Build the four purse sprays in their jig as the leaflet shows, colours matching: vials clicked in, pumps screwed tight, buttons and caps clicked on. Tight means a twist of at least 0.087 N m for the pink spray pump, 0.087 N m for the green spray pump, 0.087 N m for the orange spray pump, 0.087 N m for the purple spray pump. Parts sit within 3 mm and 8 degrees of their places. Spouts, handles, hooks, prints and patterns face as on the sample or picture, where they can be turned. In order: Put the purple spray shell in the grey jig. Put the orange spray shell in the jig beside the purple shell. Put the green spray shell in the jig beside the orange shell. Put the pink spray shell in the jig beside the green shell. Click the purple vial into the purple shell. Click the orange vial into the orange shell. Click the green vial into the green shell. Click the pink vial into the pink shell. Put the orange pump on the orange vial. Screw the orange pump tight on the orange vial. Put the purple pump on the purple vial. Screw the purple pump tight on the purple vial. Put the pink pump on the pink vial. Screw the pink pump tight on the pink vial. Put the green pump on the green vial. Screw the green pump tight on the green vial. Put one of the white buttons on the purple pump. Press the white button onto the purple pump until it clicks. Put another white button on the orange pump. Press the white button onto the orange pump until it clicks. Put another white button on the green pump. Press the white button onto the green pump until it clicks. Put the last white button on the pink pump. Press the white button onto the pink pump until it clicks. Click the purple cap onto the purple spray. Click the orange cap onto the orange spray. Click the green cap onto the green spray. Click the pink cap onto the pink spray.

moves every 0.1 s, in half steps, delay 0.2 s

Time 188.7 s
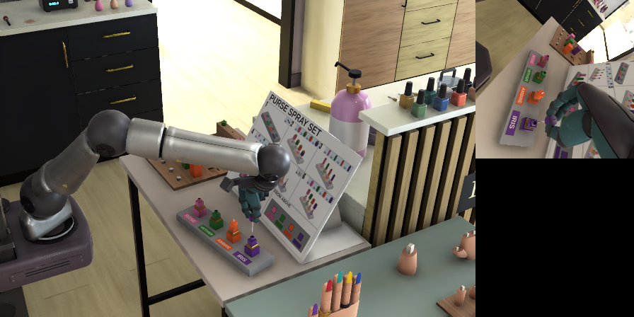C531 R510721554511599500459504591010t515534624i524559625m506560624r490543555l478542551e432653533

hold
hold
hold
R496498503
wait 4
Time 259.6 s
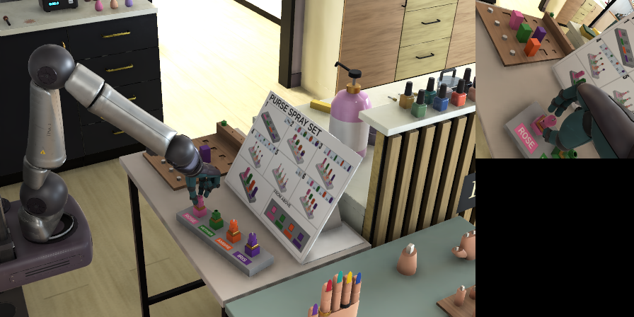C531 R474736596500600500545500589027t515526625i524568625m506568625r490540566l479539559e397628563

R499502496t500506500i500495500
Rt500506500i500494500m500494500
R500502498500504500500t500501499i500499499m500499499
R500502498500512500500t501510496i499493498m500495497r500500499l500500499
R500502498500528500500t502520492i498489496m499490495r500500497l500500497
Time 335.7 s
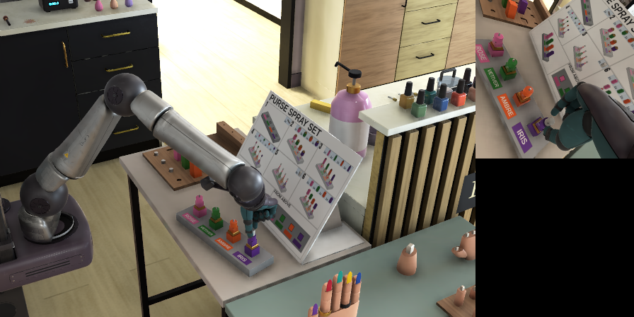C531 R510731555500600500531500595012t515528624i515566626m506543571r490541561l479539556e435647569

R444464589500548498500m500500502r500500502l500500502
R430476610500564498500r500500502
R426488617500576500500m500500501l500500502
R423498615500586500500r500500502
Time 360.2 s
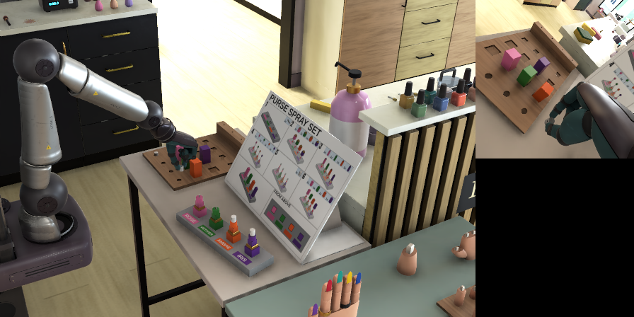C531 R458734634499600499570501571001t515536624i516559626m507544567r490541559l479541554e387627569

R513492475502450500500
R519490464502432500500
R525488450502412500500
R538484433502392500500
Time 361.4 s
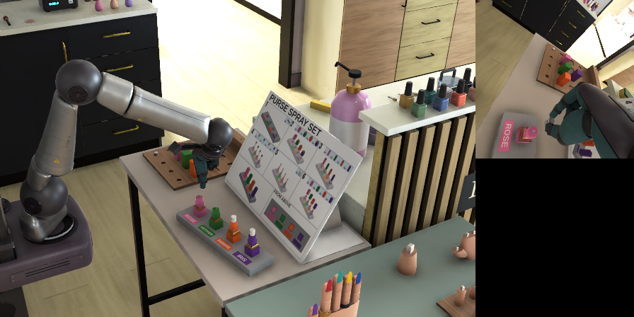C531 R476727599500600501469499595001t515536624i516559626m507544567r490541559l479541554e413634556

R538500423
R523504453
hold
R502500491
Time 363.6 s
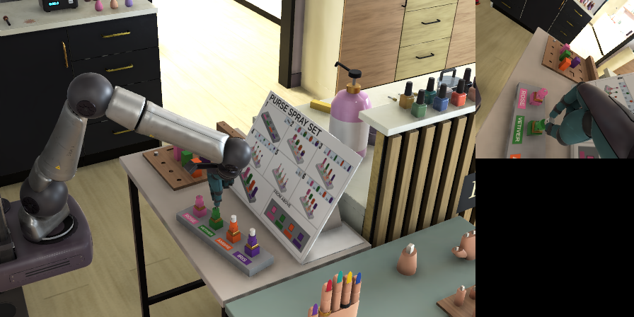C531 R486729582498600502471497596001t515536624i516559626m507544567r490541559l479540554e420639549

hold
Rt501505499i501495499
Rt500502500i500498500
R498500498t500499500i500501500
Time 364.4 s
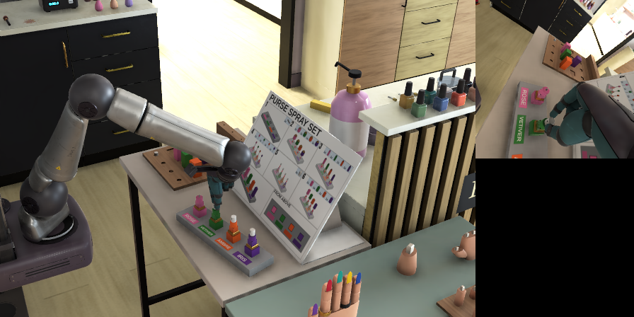C531 R485731582497600502471497596005t515533625i515561626m507544567r490541559l479540554e421639549

Ri500501500m499501504r500500504
Rm500500502l500500502
R498490500m500500502r500500502
R498482500m500500502r500500502l500500502
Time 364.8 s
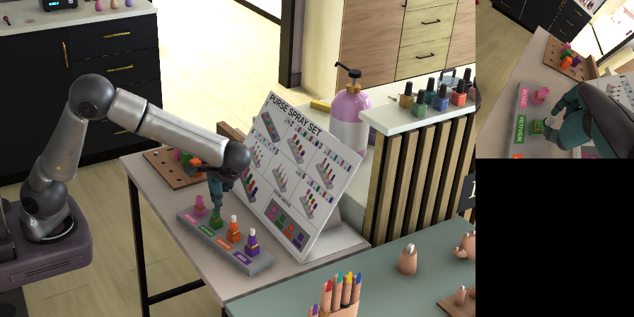C531 R485731582497600502471497596012t515528625i515565626m506545570r490541562l478540556e421639549

R499476496497500496500m500500502
R500478490495500495500m500500502r500500502
R504486481495500495500r500499501l500499501
R507496474r500499501
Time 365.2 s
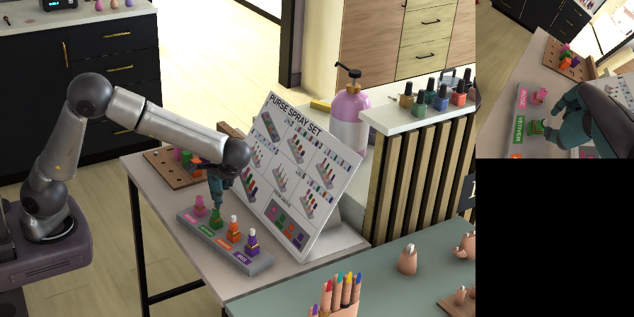C531 R486728582498600502471498596011t515528625i515565625m506544572r490541565l478540558e420639549

R506506478m500499501l501499501
R504510487
R501514494
R499518496
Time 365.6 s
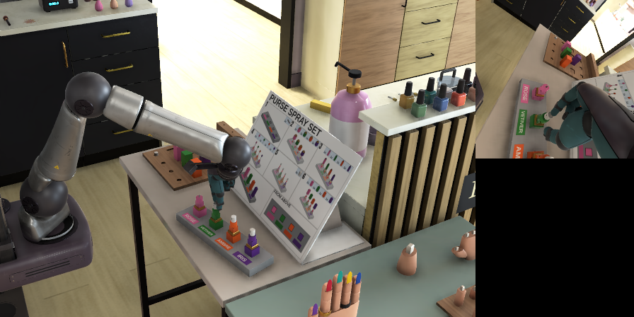C531 R487728578500600500471500596011t515528625i515565625m506544574r490540566l478539559e419638549

R501526496
R501534494
R502536491t500501500
R502538491i499503502
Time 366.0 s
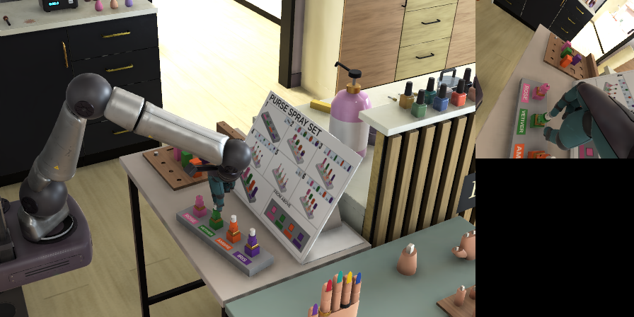C531 R487729578500600501471499596010t515528625i516563624m506543574r490540566l479539559e420639548

Ri499506503
Ri498509504
R501526494i498511505
R501516496i497513505
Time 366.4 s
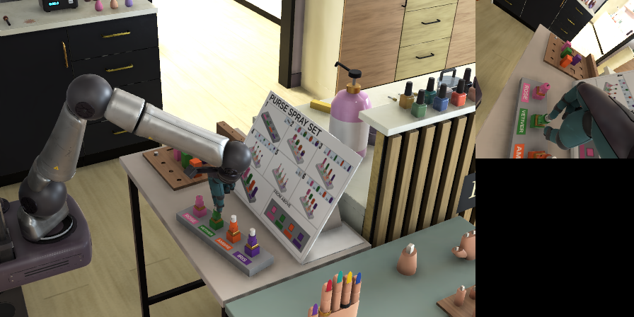C531 R487729578500600502471499596006t515529625i516557622m506543574r490540566l479539559e421639548

R500504498i497514505
R500496500i498514503
R500488500i498511501
R498482500i499507500
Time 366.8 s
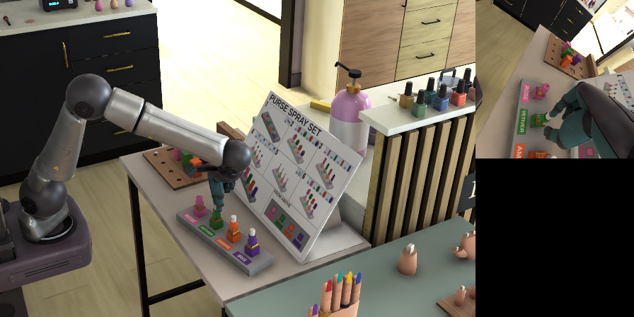C531 R487728578500600501471499596010t515529625i515565627m506543574r490540566l479539559e420639548

R496482501i500500499
Ri501494499
R498494500i501493499
Ri501495499
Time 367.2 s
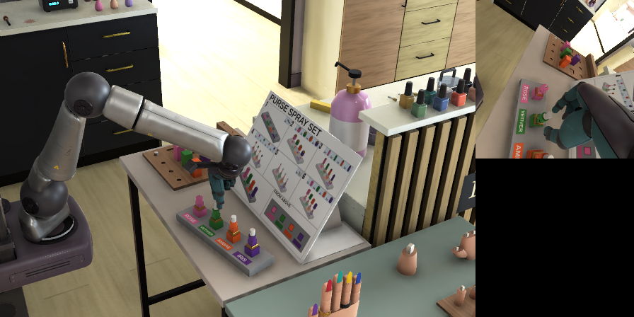C531 R487726578500600500471500596013t515529625i514571627m506543574r490540566l479539559e419638549

hold
hold
R494502509
R491506518
R491516524
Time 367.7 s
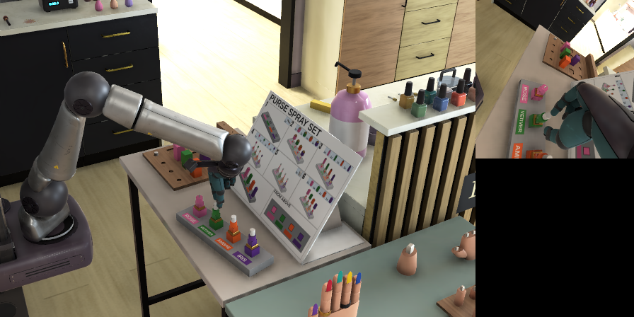C531 R487726578500600500471500596010t515529625i515565626m506543574r490540566l479539559e419638549

R492524522
R493528514
R495528507
R496520501
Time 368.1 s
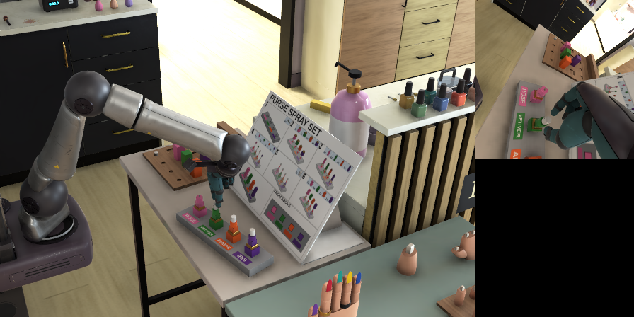C531 R486728581500600500471500596010t515529625i515565626m506543574r490540566l479539559e419638550

R498510500
hold
hold
Rt500505500i500494500
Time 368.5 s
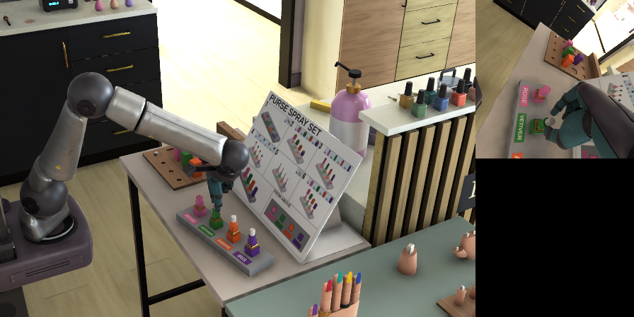C531 R485732582500600500471500596010t515529625i515565626m506543574r490540566l479539559e420639549

hold
Rt500505500i500494500
Rt501505499i501495499
Rt501510497i502490497m500500498r500500498l500500498
Rt501513496i502488496m500500497r500500497
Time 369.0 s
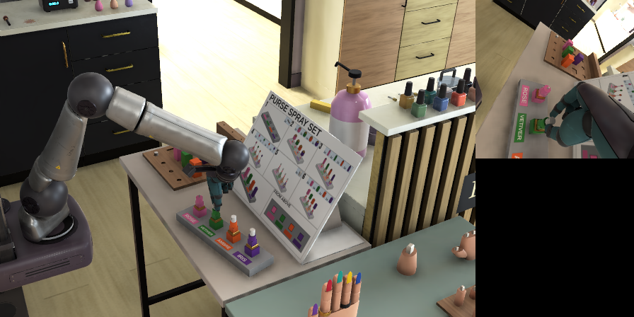C531 R485732582500600500471500596003t515533625i515560626m506543574r490540566l479539559e420639549

R498500498500496500500t501510497i502490497m500500497l501500497
R498500498500468500500t501509497i501491497m500500497r500500497
R498498500500436500500t501507498i501492498m500500497r500500497l501501498
R500500500500412500500t500506498i500494498m500500497l500500498
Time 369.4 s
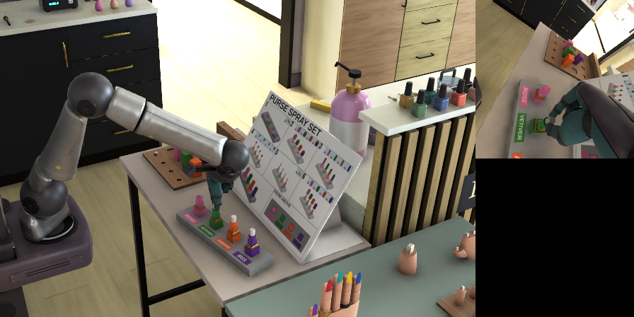C531 R485732582500600500471500596001t515535624i516558626m507543571r490540563l479539557e420639549

R500500500500408500500t500505498m500500497r500501497l500500498
R500500498500432500500t499504499i501495498r500501498l500501499
R498498498t498504499i501496499m500500499
Rt497508498i501492498r500501500
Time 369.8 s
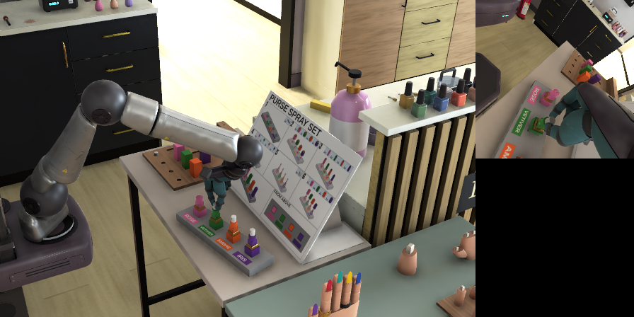C531 R486732582500600500435500576001t517535624i516559626m507544568r490540560l479540554e428644549

Rt498511496i502489496m500501498r500501499l500500499
Rt498510497i502489496r500501498l500501498
Rt498508498i502492497m500501498
Rt499504499i501496499l500500499
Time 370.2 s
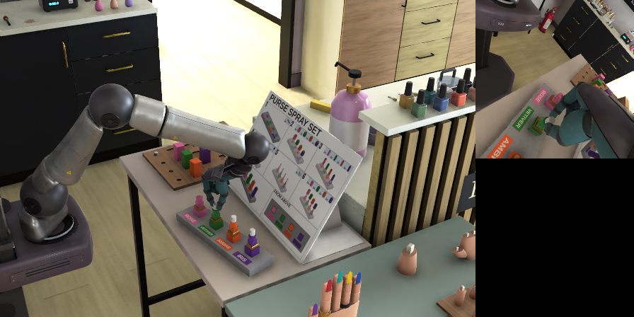C531 R486732582500600500424500565001t517535624i516558626m507544566r490541559l479541554e431645550

Rt501500500i499500500m500499501r500500501l500499501
Rt500498500i499502500m500499501
R498498500t500496500i499504500m500499501
Rt499495500i499506500m500500502r500500502l500500502
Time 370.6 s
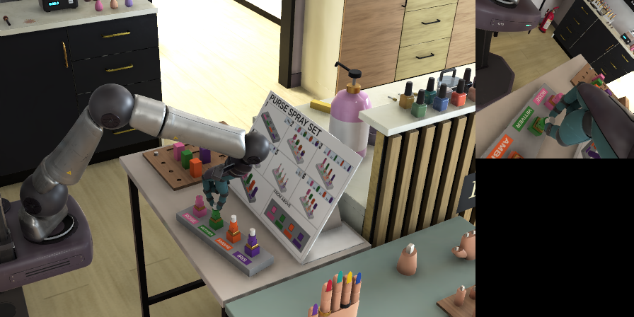C531 R486732582500600500424500565003t516534625i516559626m507545565r490542558l478541552e431645550

Rm500501504r500498503l500500503
Rt499498500i500502500m500500504r500498504l500500503
R498498498m499501504r500498503l500500503
Rm499500502r500500502
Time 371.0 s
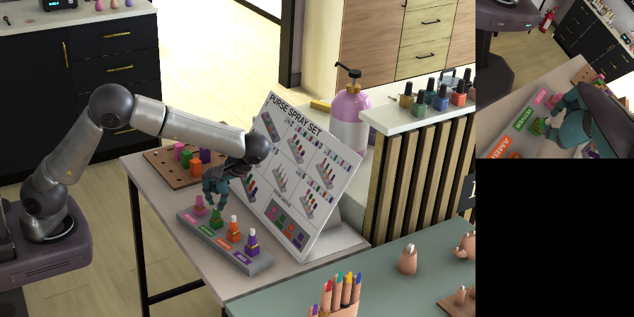C531 R486732582500600500424500565010t516529625i515565626m507544568r490541560l478540555e431645550

Rm500500502r500501503l501499503
Rm500500502
R498498498m500500502r500500502
Rm500500502
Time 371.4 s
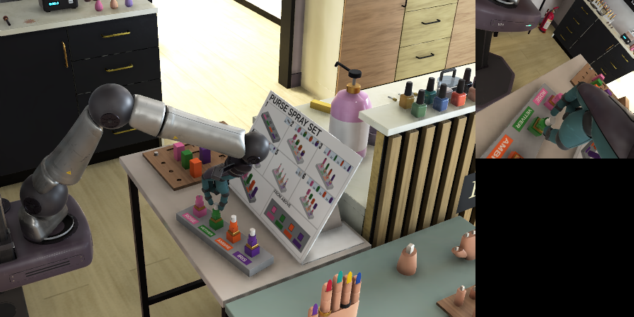C531 R485732582500600500424500565011t515529625i515565626m506544572r490540565l478540559e430645550

hold
Rm500499501
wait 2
R498482500t500498500i500502500
R493466507500504500500
R479456537500514500500
R461460569500526500500
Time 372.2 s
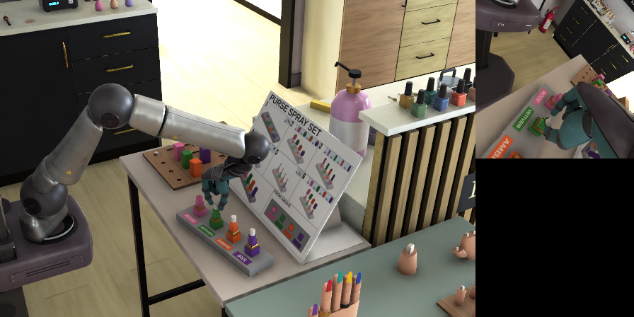C531 R485731582500600500424500565011t515528625i515565626m506543574r490540566l479539559e430645550

R446472598500538500500
R437482613500548500500
R434492617502558500500
R432498620502566500500
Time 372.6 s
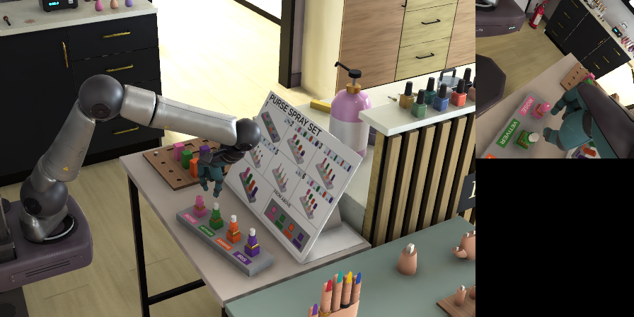C531 R481725591500600500432500573013t515527625i515567626m506543574r490540566l479539559e424640553

R432504620502572500500
R433506622500576500500
R432506620500580500500
R432506620502584500500
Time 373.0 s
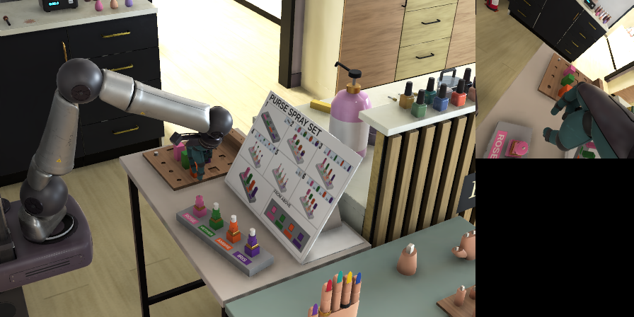C531 R470724611500600500461500592013t515527625i515567626m506543574r490540566l479539559e411633558

R434506619502586498500
R436508617500586498500
R441506604502574498500
R451504589502562498500
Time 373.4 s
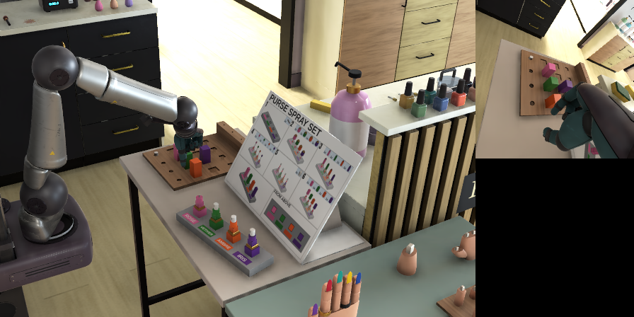C531 R459726631500600499507501600013t515527625i515567626m506543574r490540566l479539559e397629564

R457502578504554497500
R460502573502548500500
R461502571502546500500
R463502569502544500500
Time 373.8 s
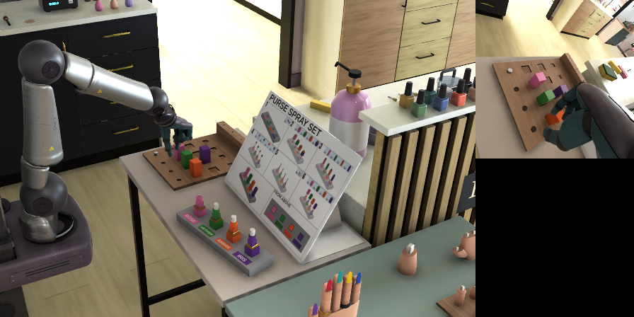C531 R451727647500600498544502590013t515527625i515567626m506543574r490540566l479539559e390627568

R461502569502542500500
R457506578502544500500
R453508589502548498500e491510575
R450514598502548498500
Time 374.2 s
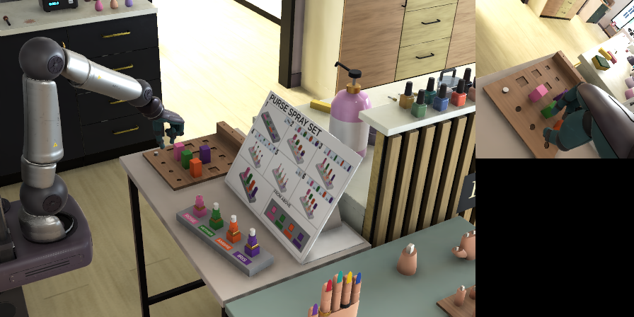C531 R444728658499600499565502576013t515527625i515567626m506543574r490540566l479539559e389628574

R447520600501546496500
R452528587502536498500
R464532562502526498500
R478526535502516500500
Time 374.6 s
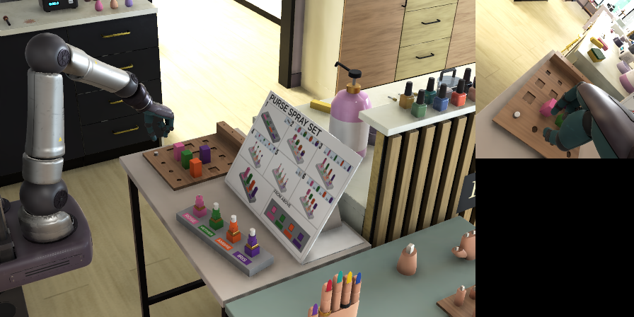C531 R436730674499600499582501557013t515527625i515567626m506543574r490540566l479539559e388630587

R489516515
hold
hold
hold
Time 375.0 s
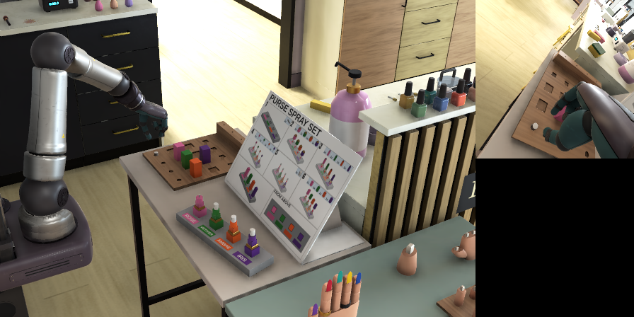C531 R432735682500600499588500547013t515527625i515567626m506543574r490540566l479539559e387633597

hold
R500498498
hold
R502498498
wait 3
R500516498
R500534498
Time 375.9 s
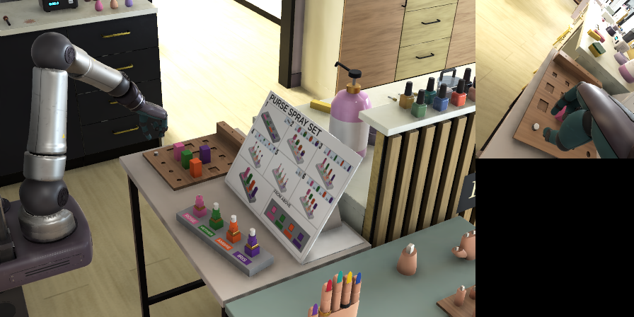C531 R432735682500600500589500546013t515527625i515567626m506543574r490540566l479539559e387633597

R499558496
R499568496
R499568496
R500556498
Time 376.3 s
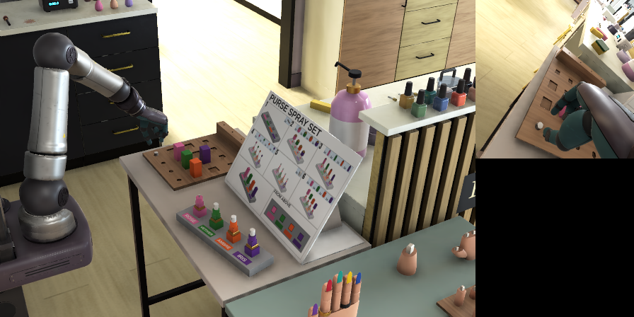C531 R432742682500600499589500546013t515527625i515567626m506543574r490540566l479539559e387635600

R499536496
hold
hold
hold
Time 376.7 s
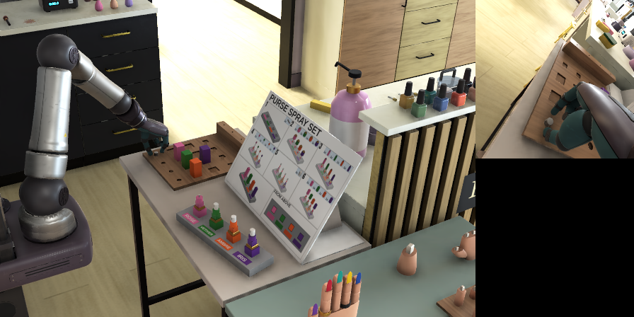C531 R432751682500600499589500546013t515527625i515567626m506543574r490540566l479539559e387638606

R500500498
hold
Rt500506500i500494500
hold
Rt500506500i500493500
Rt500505500i501493500
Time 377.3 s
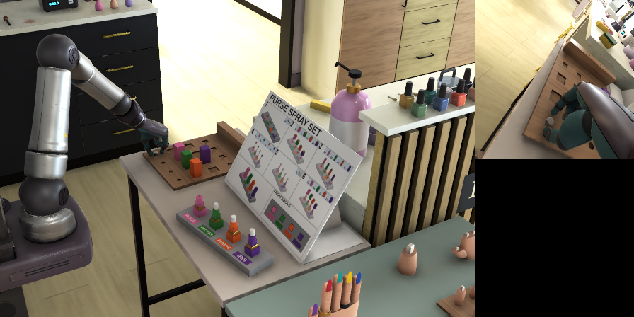C531 R432751682500600500589500546010t515529625i515565626m506543574r490540566l479539559e387638607

Rt500505500i501492500
Rt500500499i501492499
Rt500502499
Rt500507498i501492497m500500499r500500499l500500499
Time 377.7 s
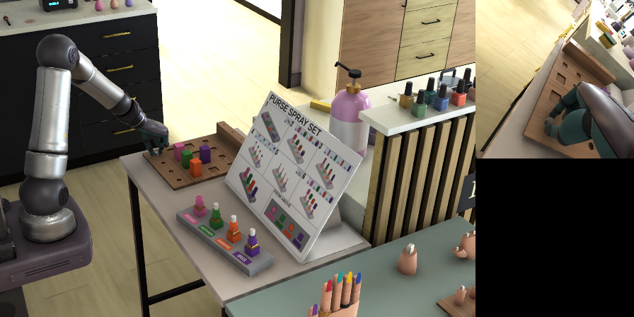C531 R432750682500600500589500546002t515534625i516559627m506543574r490540566l479539559e387638607

R500492498t500510498m500500497r500500497l500500497
R498476498t501509498
R505456485t501507498i501493498m500500497r500500497
R518440460i501492498m500500497r500500497l500501498
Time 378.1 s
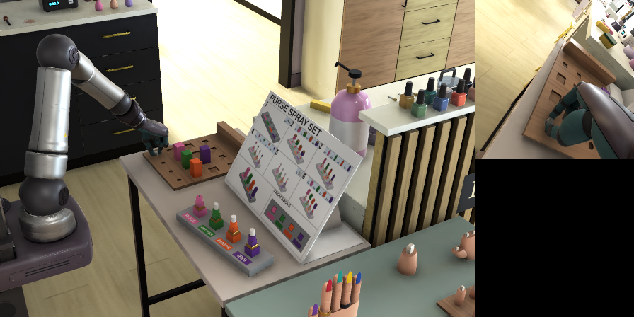C531 R432750682500600499589500546001t515534625i516558626m506543572r491540564l479539558e387638606

R533438430m500500497l500501498
R544444405
R550456392m500500497r499501498l500500498
R552464383
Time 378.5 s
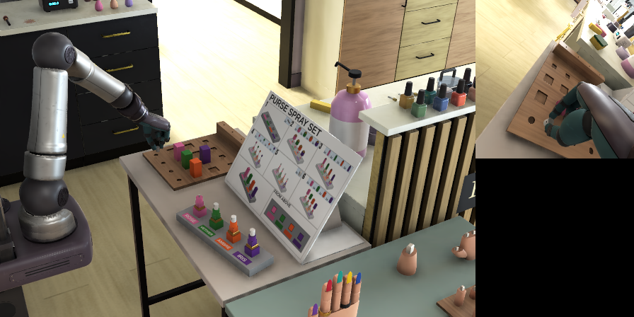C531 R435741676500600500589500546002t515534625i516557626m506543569r491540561l478540555e387634598

R554470381500494500500
R556472381500486500500
R552478392500476500500
R540482413500470500500
